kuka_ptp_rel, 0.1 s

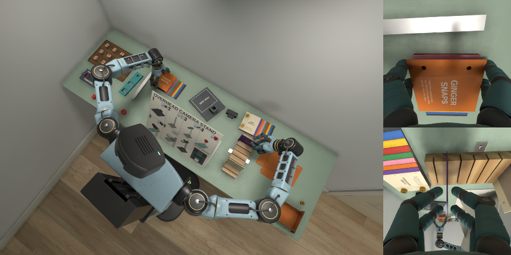R joints 82 62 -88 76 -57 82 4, 504 -297 880, -9 56 -82, -99 -11 4, 13, tips 19 -14 131, 19 15 132, -19 14 131, -19 -15 131. L joints 91 62 -110 80 -87 72 24, 504 408 790, -2 2 -100, 99 10 -2, 112, tips 19 66 130, 19 -69 129, -19 -69 129, -19 68 129. Torso joints 629. Base. Camera 96 -219 2009, 22 20 -95, 64 -77 -2

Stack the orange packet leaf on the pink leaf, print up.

R: PTP_REL {A1 -0.06, A2 0.09, A3 0.00, A4 0.08, A5 0.00, A6 -0.05, A7 -0.04}
L: PTP_REL {A1 -0.35, A2 -0.14, A3 -0.07, A4 -0.22, A5 -0.03, A6 -0.38, A7 -0.06}
L: GRIP(104.2)
